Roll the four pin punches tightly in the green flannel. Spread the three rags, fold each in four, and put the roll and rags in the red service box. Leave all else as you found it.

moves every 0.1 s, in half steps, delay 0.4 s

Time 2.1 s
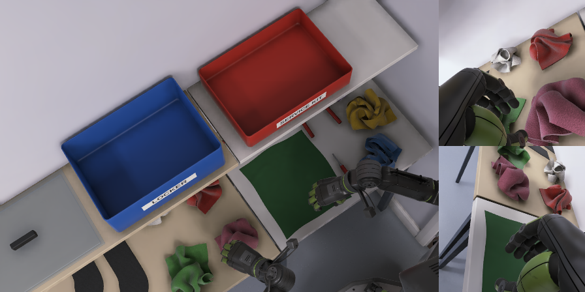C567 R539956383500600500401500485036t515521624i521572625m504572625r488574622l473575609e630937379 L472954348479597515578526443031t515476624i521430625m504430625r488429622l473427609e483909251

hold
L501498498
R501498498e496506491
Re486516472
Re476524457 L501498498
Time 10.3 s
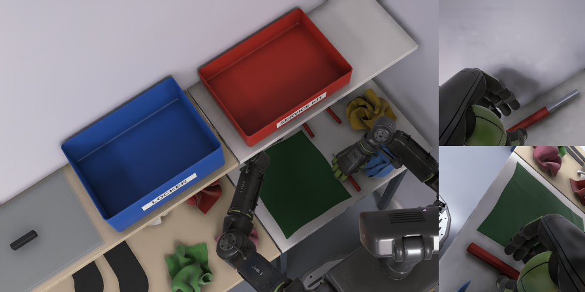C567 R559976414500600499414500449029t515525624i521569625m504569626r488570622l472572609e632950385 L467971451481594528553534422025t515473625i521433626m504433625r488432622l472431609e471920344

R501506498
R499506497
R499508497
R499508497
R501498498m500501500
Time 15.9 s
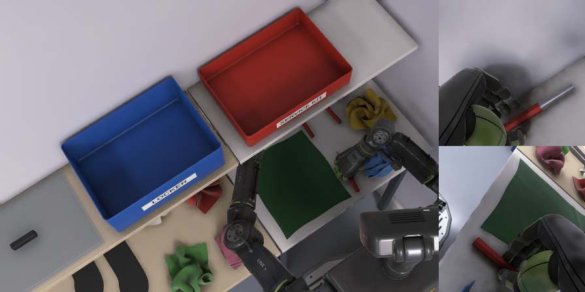C567 R559979414500600499414500449007t515534624i520558625m504556625r488552621l472554609e633950384 L466976454488598518555522419025t515473625i521433626m504433625r488432622l472431609e477918350

L498498495495500497500t500497500i500504500m500504500r500504500l500503500
L499500493491500492500t501491498i500504499m500502499l500504500
L504500493491500492500t502480494i500510497m500505498
L504498493491500492500t503472489i499514495m500507497
L504498493490500494500t502482493i499510497m500505498r500504500l500504500
L502500492490500494500t500498500i500504499m500501500r500505500l500504500
L503504490491500492500t499507503i500499501m500499501l500504500
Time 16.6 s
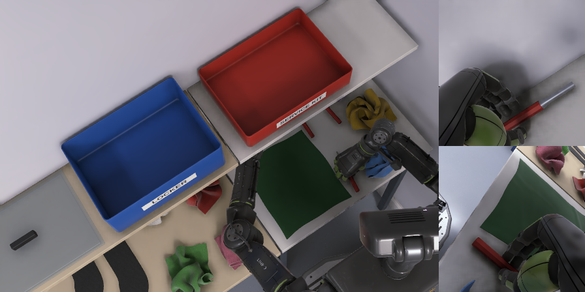C567 R559979414500600499414500449007t515534624i520558625m504556625r488552621l472554609e632950384 L465976453490598514556517419019t515470624i521436625m504436625r488435622l472433609e477917350

L503506490491500492500t499510504i500498501
L502506492
Lt500506502i500498501m500498501
L501504494498500499500t500509502i501497501m500499501r500495500l500495500
Lm500499501r500494500
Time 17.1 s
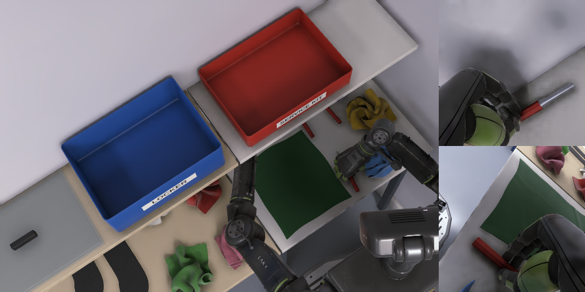C567 R559979414500600499414500449007t515534624i520558625m504556625r488552621l472554609e632950384 L466976452496600506556507418000t516454620i521441623m504439624r488440622l472438609e478915353

Li501498501
Lr500499500
Li499500500
Rt498515495i500491497r500499500 Lt500495500i499507499m500506499r500505500l500505500
Lr500505500
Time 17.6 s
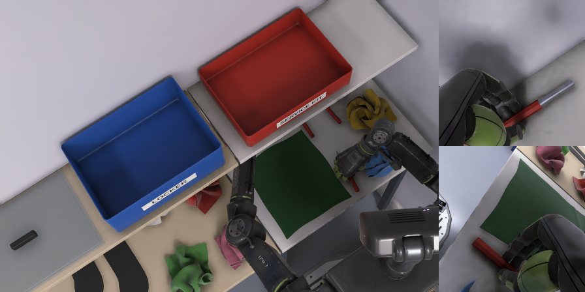C567 R559979414500600499414500449007t515534624i520558625m504556625r488552621l472554609e632950384 L467977451498600503557503418014t515466624i521437625m504437625r488439622l472437609e478915353

Li500506500m500505500r500505500l500505500
Lt500501500i500501500r500505500l501505500
Lt500495498i500502499m500500499r500505500l500505500
Lt501488496i500505498m500502498
Lt501482494i500508497m500503498r500503499
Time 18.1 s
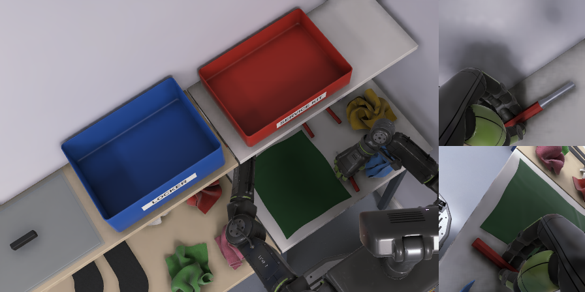C567 R559979414500600499414500449008t515534624i521557625m504556625r488553621l472554609e633950384 L467977451498600502557503418011t515466624i521441625m504441625r488440622l472438609e478915353

Lt501484495r500503499
Li499509497m500504499
hold
Lr501503499
hold
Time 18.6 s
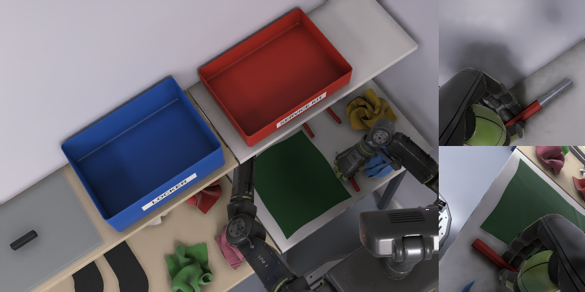C567 R559979414500600499414500449008t515534624i521557625m504556625r488553622l472554609e633950384 L467977451498600502557503418008t516464624i521441625m504442624r487444622l472444609e478915353

hold
Lt500485495i500511497m501504499l501501500
hold
hold
hold
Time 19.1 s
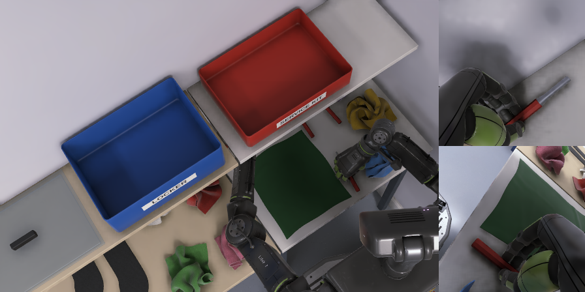C567 R559979414500600499414500449008t515534624i521557625m504556625r488553622l472554609e633950384 L467977451498600503557503418007t516464624i520441625m504442625r488446622l472444609e478915353

R499496497 L500496496
R499492497 L504490493
R498488499 L511484485t500486495i500512496m500505498l500501500
R500484500 L518480476t500493498i500508497l500502500
R501482498500502500500 L528482466t501498500i500503499m499501500
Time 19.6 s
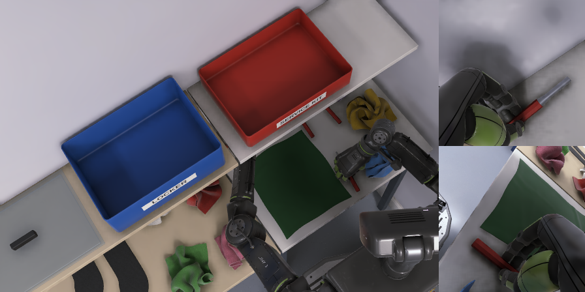C567 R559979414500600499414500449008t515534624i521557625m504556625r488553622l472554609e632950384 L467977451498600503557503418006t516463624i521442626m505443625r488447621l473445609e478915353

R501482498 L541482456t501497499
R501486498502502501500 L540488458t500502503i500502501m500502502r499502501
L520494477t500502502
R499496497500502500500 L504498493t500501502i500504500m500503501
Lt501496498i499505498m500502499
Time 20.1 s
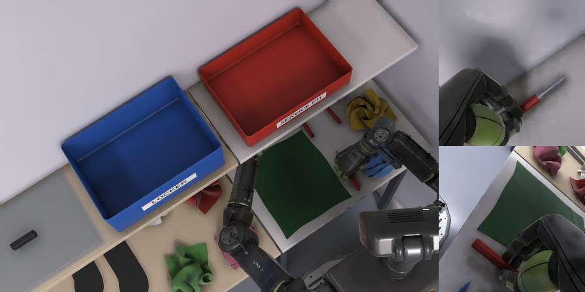C567 R559976414500600499414500450008t515534624i521557625m504556625r487553622l472554609e632950385 L472973445498600503557503418000t515456622i521446625m504447624r488447621l473447609e473916348

Lt501488496i499508497m500503498
Lt501491497i499506498
Lt501496499i500503499m500501500r500499500
L495498502500498500500t501503500i500498500m500495501r500494500l499495501
L490500506500496500500t500512500i500487501m500491500r500486500l498489501
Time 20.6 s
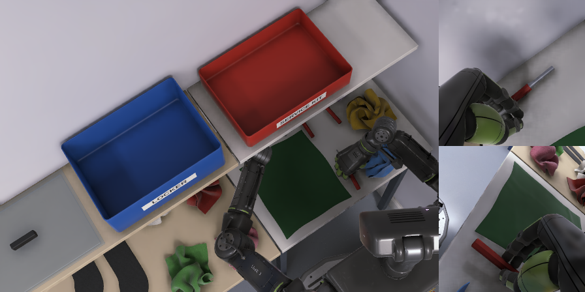C567 R559974414500600500413500451008t515534624i521557625m504556625r487553622l472554609e633950385 L476972441499600502557503418000t515458624i521448626m504449626r487449622l473447609e470918344

L486500513498496499500t500517501i500486501m500486501r501489500l499486500
L482500515498494499500i500488500m500487500r501491499l501489499
L482498515500494500500t500508500m500491500r500493500l501493499
L482500515500494500500i500498499l501496500
Rt500515495i500492497m500494497r500498499 L482500515498494499500
L483500514498494499500r500499500
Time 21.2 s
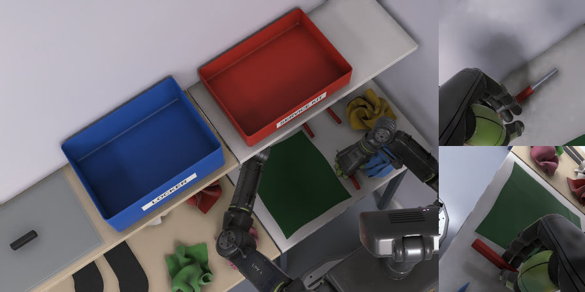C567 R559974414500600500413500451008t515534624i521557625m504556625r487553622l472554609e633950385 L475972442499600502558502419006t515463624i521441626m504443625r487440622l471440610e472918346

L487498511500494500500
L492498507500496500500
hold
L497498496
hold
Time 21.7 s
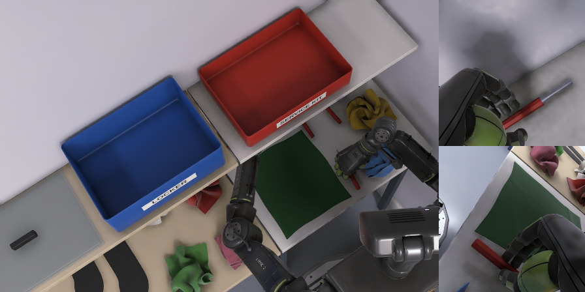C567 R559974414500600500413500451008t515534624i521557625m504556625r487552621l472554609e633950385 L470973448500600500563500422026t515474624i521433626m504432625r487431622l473430609e477915352

hold
hold
L501500498
L500504500
L498506499
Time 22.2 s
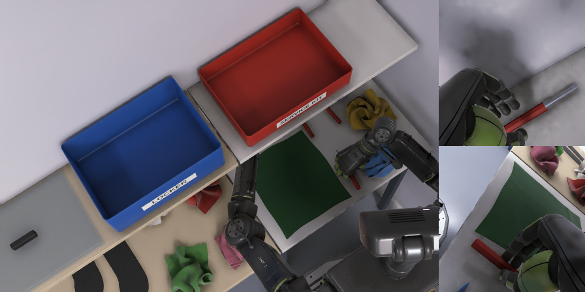C567 R559974414500600500413500451008t515534624i521557625m504556625r487552621l472554609e633950385 L468973449500600500564500423027t515474624i521432626m504432625r488431622l473430609e478914353

L499506497
L499506497
L501506498
L501506498501502498500
L499506497
L497504496
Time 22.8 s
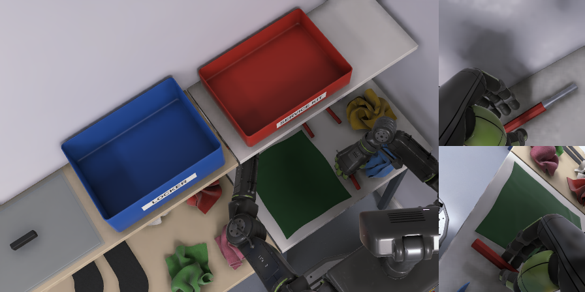C567 R559974414500600500413500451008t515534624i521557625m504556625r487552621l472554609e633950385 L468975449500600500564500423027t515474624i521432626m504432625r488431622l473430609e479915353

L499504497
L498506499
L499508497
L500498496
Li500498500
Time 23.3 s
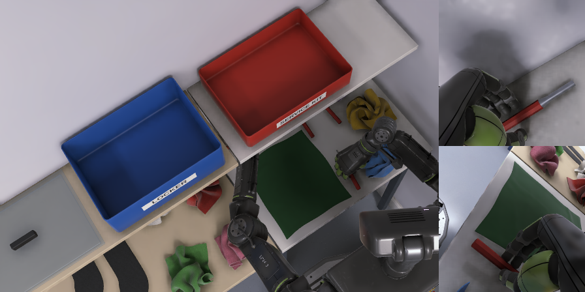C567 R559974414500600500413500451008t515534624i521557625m504556625r487552621l472554609e633950385 L468977449500600500564500423027t515474624i521432626m504432625r488431622l473430609e480916354

L499498497
hold
hold
hold
Li500499501
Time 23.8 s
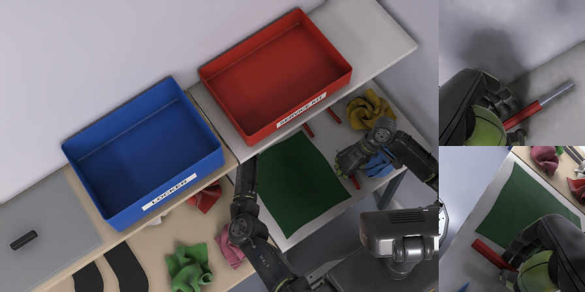C567 R559974414500600500413500451008t515534624i521557625m504556625r487552621l472554609e633950385 L468977449500600500564500423026t515474624i521433625m504432625r488431622l473430609e480916354

L499500497
hold
L499502497
hold
L500504496i501498500
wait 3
Lt500496500i500503500m500505500r500505500l500505500
Li500504500
Lt500496500m500505500r500505500l500505500
L502502497t500496500i500505500m500505500r500505500l500506500
Li500505500m500505500r500505500l500506500
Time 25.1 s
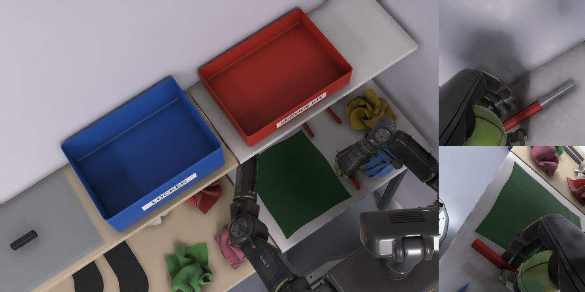C567 R559974414500600500413500451008t515534624i521557625m504556625r487552621l472554609e633950385 L468977449500600501564500423026t515474624i521433625m504432625r488431622l473430609e480916354

Lt500496500i500505500m500505500r500505500l500506500
Rt501515495m501493496 L500504496t500496500i500505500m500505500r500505500l500506500
Lt500496500i500506500m500505500r500505500l500506500
Lt500501500i500506500m500500499r500505500l500506500
Li500506500r500506500
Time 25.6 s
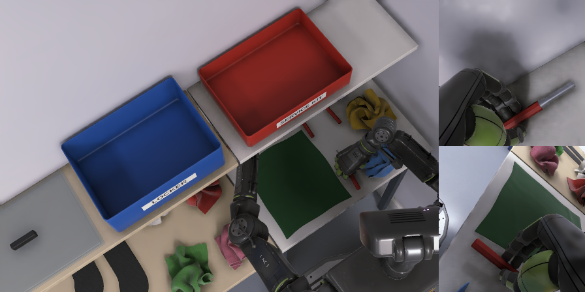C567 R559974414500600500413500451008t515534624i521557625m504556625r487552621l472554609e633950385 L468977450500600501564500423016t515469624i521436625m504439625r487438622l472437610e480916354

L501504494t500494498i499503499m500502499r500504500
L501504494t501486496i499504497m500504499r500501499
Lt501480494i499506497m500505499r500501499
Lt501483495r500502499
Ll500499500
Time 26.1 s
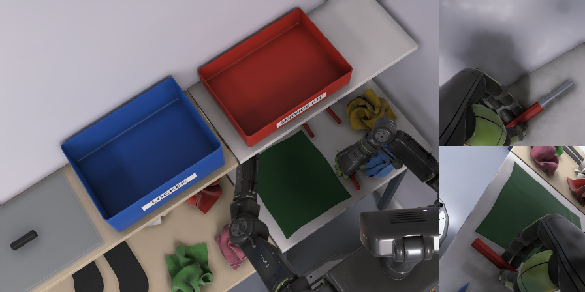C567 R559974414500600500413500451007t515534624i521557625m505555624r487552621l472554609e633950385 L468977450500600501564500423011t515469625i522443626m504443625r487446622l472447610e480916354

Li500508497m501505498r501503499
L498502495500500500500
hold
L500504496
hold
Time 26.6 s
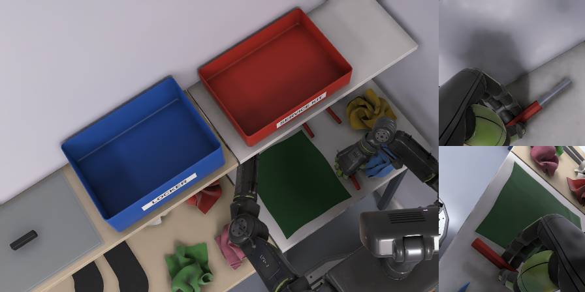C567 R559974414500600500413500451007t515534624i521557625m505555624r487552621l472554609e633950385 L468977449500600500564500423008t515466624i521443626m504444625r487446622l472447610e480916354

hold
hold
L500502496
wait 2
L500498496
L500492496
L500486496
Rt500515495m500494497 L499482497500500500500
L499482497
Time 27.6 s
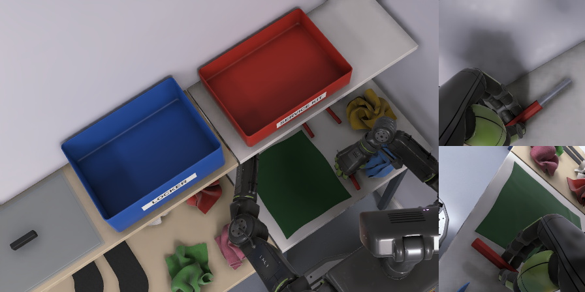C567 R559974414500600500413500451007t515534624i521557625m505555624r487552621l472554609e633950385 L468977449500600500563500423008t516466624i522443625m505444625r487447622l472447610e480916354

L502484497
L502488497
hold
hold
hold
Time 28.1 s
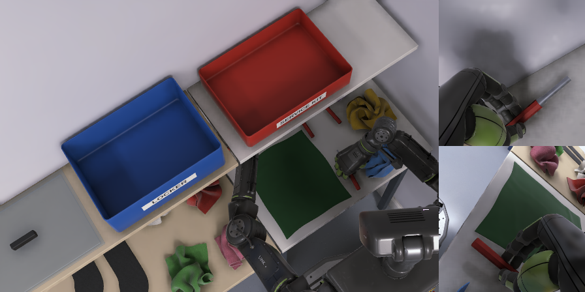C567 R559974414500600500413500451007t515534624i521557625m504555624r487552621l472554609e633950385 L468975449500600500564500423008t516466624i522443625m505444625r488448622l472447610e479915353

R501494498500502500500 L505496491500502500500t499485495
R501490498500504500500 L514496483
R503486499500508500500 L522496473500502500500
R504484500500510500500 L528494466500504500500
R503480502500512500500 L537494459500506500500
R505478503501516498500 L544492454500506500500
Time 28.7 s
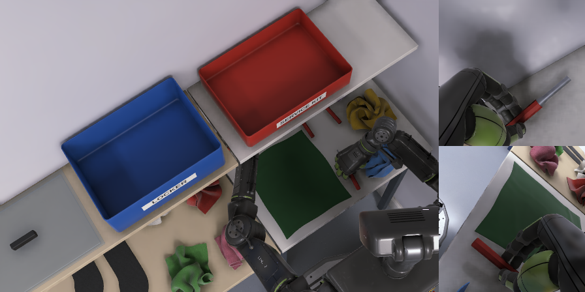C567 R559974414500600500413500451007t515534624i521557625m504555624r487552621l472554609e633950385 L469974449500600500563500422008t516466624i522442625m505444625r488448622l472447610e478915352

R505478503503516499500 L546494450500506500500e478514469
R505478503502516501500 L545494452500506500500
R505478503500516500500 L546494450500506500500
R507480504500516500500 L546492450500506500500
R507482504500516500500 L546494450498508499500i499507497m500506497
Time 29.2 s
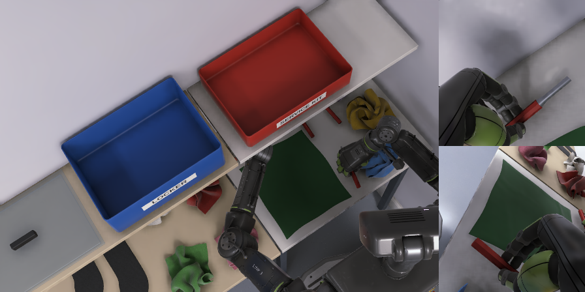C567 R561970415500600500408500461007t515534624i521557625m504555624r487552621l472554609e634950384 L478973439500600500560500420008t515466624i522443625m505444625r488448622l472447610e472920344

R509484505500516500500 L545494452498508499500
R508484507500516500500 L546494450500506500500e492508482
R508486507500516500500 L546494450501506498500
R508488507500516500500 L546498450501506498500
R508490507501516498500 L546502450500506500500
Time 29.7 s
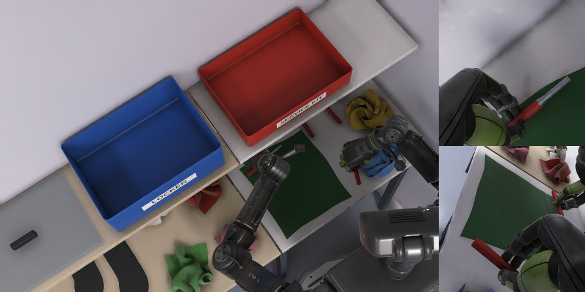C567 R562965417500600500403500476007t515534624i521557625m504555624r487552621l472554609e635950383 L491972426499600500555500416008t515466624i521442625m505444625r488448622l472447610e468924336

R508492507501516498500 L547504453500506500500
R508492507500514500500 L546506455498506499500
R508492507502512501500 L540506458498506499500e504510493
R506492506502512501500 L533506466e503506495
R503494502500510500500 L524506474500504500500
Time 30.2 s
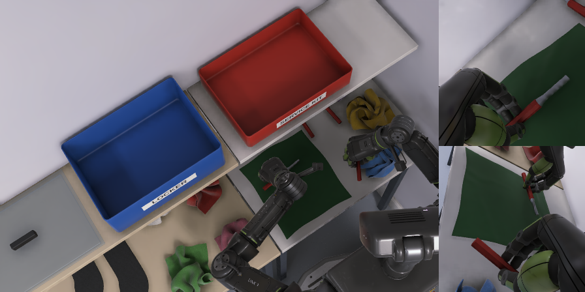C567 R564962419500600500401500489007t515534624i521557625m504555624r487552621l472554609e636950382 L503972414500600501550501414008t515466624i521442625m504444625r488448622l472447610e467928331

R502496501t499515495m500495498r501498499 L517504482
R503498499500502500500 L507500488
R501496498
Rr500499500
hold
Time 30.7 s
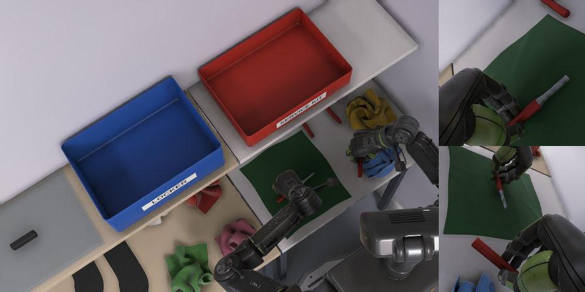C567 R566961421500600500400500503007t515534624i521557625m504555624r487552621l472554609e637950380 L514974403500600500546500411008t515466624i521442625m504444625r488448622l472447610e468931328

hold
hold
L501500498
L501504498
L503506499
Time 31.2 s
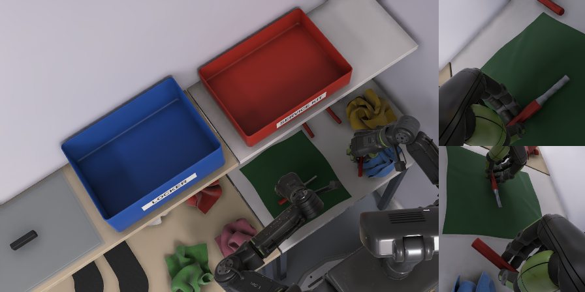C567 R567961421500600500400500504008t515534624i521557625m504556625r488551621l472554609e637950380 L515974402500600500545500411008t515466624i521442625m504444625r488448622l472447610e469932328

L503506499
L501504498
L501504498500502500500t499486495i500507498m500507496
L501506498
L501506498
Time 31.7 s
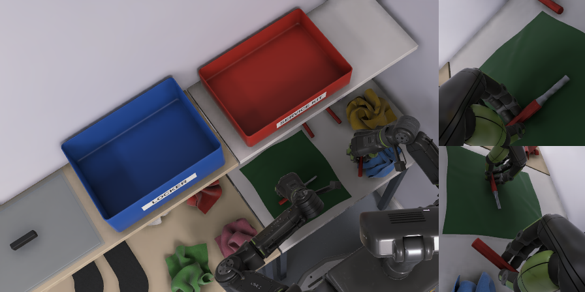C567 R567961421500600500400500504008t515534624i521557625m504556625r488551621l472554609e637950380 L515976402500600500545500411008t515466624i521442625m504444625r488448622l472447610e469932328

L503506499
L499496497t501485495i499508497m500503499
hold
hold
hold
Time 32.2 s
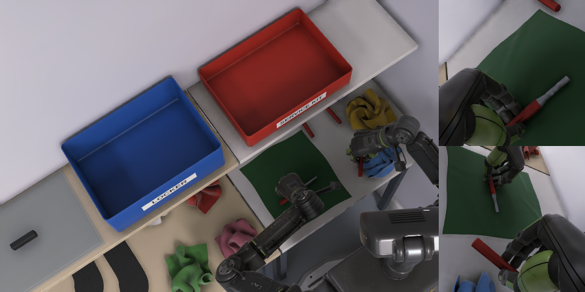C567 R567961421500600500400500504008t515534624i521557625m504556625r488551621l472554609e637950380 L516978402500600500545500410008t515466624i521442625m504445624r488449621l472447610e469933327

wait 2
Lt500489497i500506498
Lt500496499i500502499m500501499
Lt500501500i500499500m500499500r500499500l500499500
Lt500503500i500497500m500497500r500496500l500496500
Lt500505500i500495500m500495500r500495500l500494500
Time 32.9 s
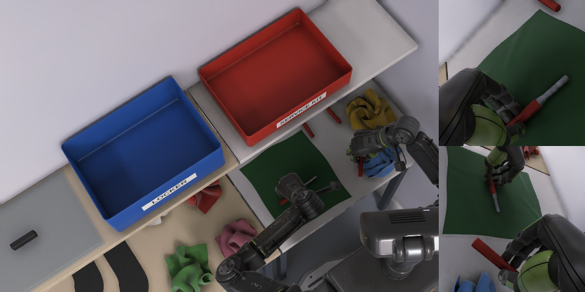C567 R567961421500600500400500504008t515534624i521557625m504556625r488551621l472554609e637950380 L516977402500600500545500410008t516466624i521442625m504444625r488449621l472447610e469933327

Lt499507500i500493500m500491500r500491499l500487500
Lt499504500i500495500r500491500l500490500
Lt499501500r500490501l500493500
Lr500494501l501497500
hold
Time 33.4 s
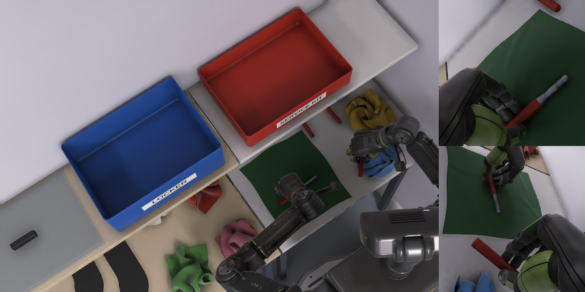C567 R567961421500600500400500504008t515534624i521557625m504556625r488551621l472554609e637950380 L516977402500600500545500410016t516470624i521438625m504440625r488445621l472442610e469933327

hold
L501496498
hold
L499496497502500501500
hold
Rt501515495i499491497m500493497r499500500
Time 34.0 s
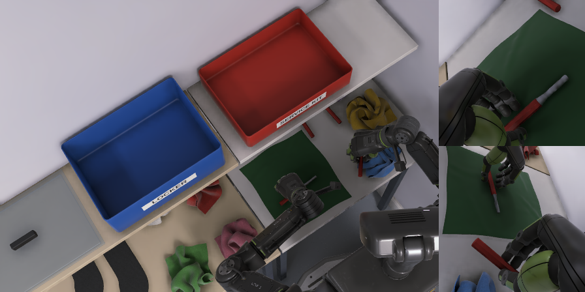C567 R567961421500600500400500504008t515534624i521557625m504556625r488551621l472554609e637950380 L516977402500600500545500410024t515472624i521434626m504434625r488434622l473432610e469933327

hold
L501496498
L501490498
L499480497
L494468494
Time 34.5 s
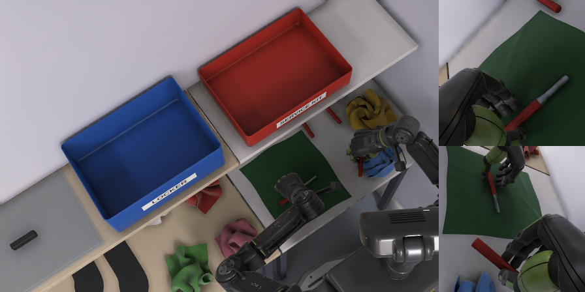C567 R567961421500600500400500504008t515534624i521557625m504556625r488551621l472554609e637950380 L515977402500600500545501410023t515472624i521434626m504434625r488434622l473432610e469933327

L487462490498502499500
L476464482499504497500
L463468472500506500500
L451470461500508500500e452472455
L441474453500508500500e444466441
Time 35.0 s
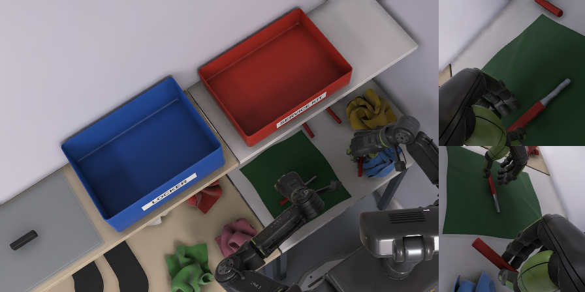C567 R567961421500600500400500504007t515534624i521557625m504555625r487551621l472554609e637950380 L515973402500600500545501410023t515472624i521434626m504434625r488434622l473432610e469932328

L436476450500510500500
L434476449500510500500
L434476449500510500500
L434478449500510500500
Rt499515495r501499500 L434478449500510500500
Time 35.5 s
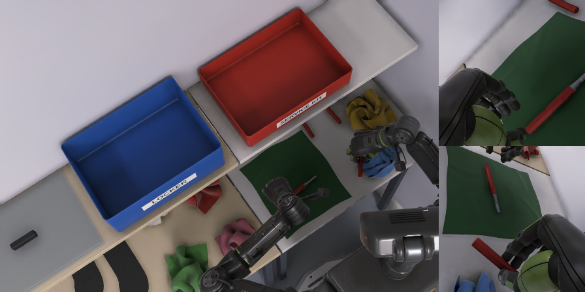C567 R567961421500600500400500504007t515534624i521557625m504555625r487551621l472554609e637950380 L504965394500600500539500408023t515472624i521434626m504434625r488434622l473432610e458925318

L434476449500510500500
L434476449500510500500e478434412
L436478450500510500500
L449482460500508500500
L464484471500504500500
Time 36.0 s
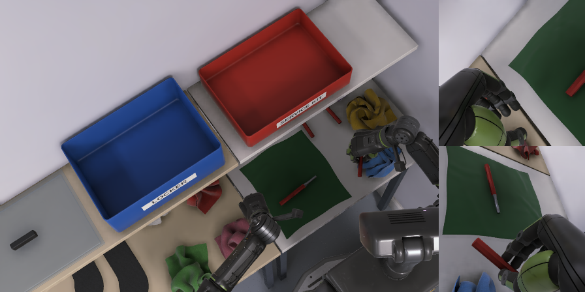C567 R567961421500600500400500504007t515534624i521557625m504555625r487551621l472554609e637950380 L486959380500600500530500405023t515472624i521434626m504434625r488434622l473432610e446914295

L483490486500502500500
L496496495
hold
hold
hold
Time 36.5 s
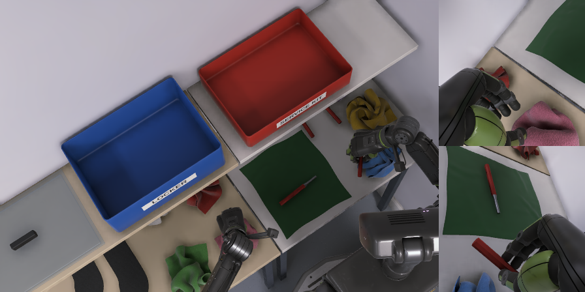C567 R566961421500600500400500504007t515534624i521557625m504555625r488551621l472554609e637950380 L471954368500600501523500403023t515472624i521434626m504434625r488434622l473432610e444899275

hold
L504500500
hold
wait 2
R491500495500504500500
R481502489500510500500
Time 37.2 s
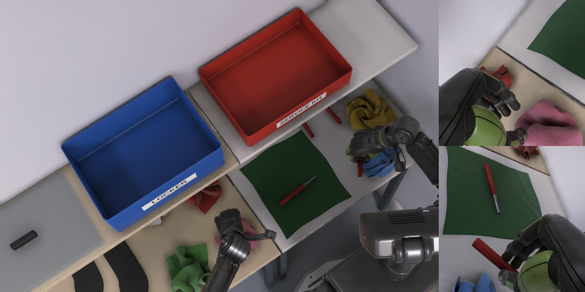C567 R567961421500600500400500504007t515534624i521557625m504555625r488551621l472554609e637950380 L470954368500600500522500403023t515472624i521434626m504434625r488434622l473432610e444898274

R470502483500516500500
R459504479500520500500
R447506475500526500500
R439506470502530501500e447524468
R435508468502532501500e439524461
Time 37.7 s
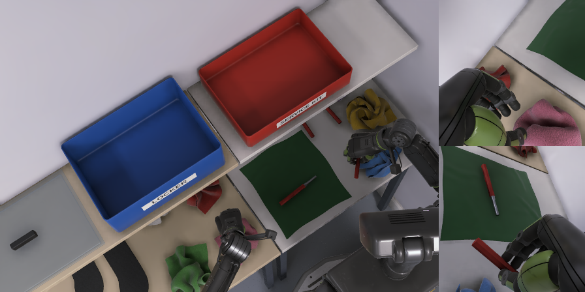C567 R564961420500600500400500507007t515534624i521557625m504555625r488551621l472554609e636951379 L471954368500600500522500403023t515472624i521434626m504434625r488434622l473432610e444899274

R435508468500534500500e442518465
R436508471500534500500e455510482
R436508471502532501500e466504499
R437508469502532501500e467502509
R437510469499530502500e464500512
